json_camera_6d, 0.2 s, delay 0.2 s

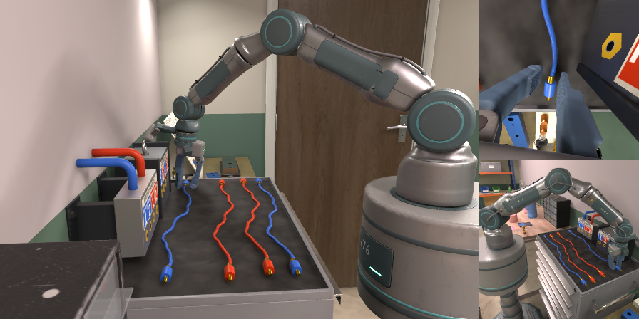R -188 81 1185, -14 96 24, -99 -15 3, 30. Camera 1336, 0 -97 -24
{"arm": {"position": [-0.188, 0.081, 1.185], "rotation": [-0.062, 0.236, -0.970, -0.989, -0.146, 0.027], "gripper": 0.030}}

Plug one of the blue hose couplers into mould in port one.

{"arm": {"position": [-0.187, 0.084, 1.185], "rotation": [-0.062, 0.236, -0.970, -0.989, -0.146, 0.027], "gripper": 0.013}}
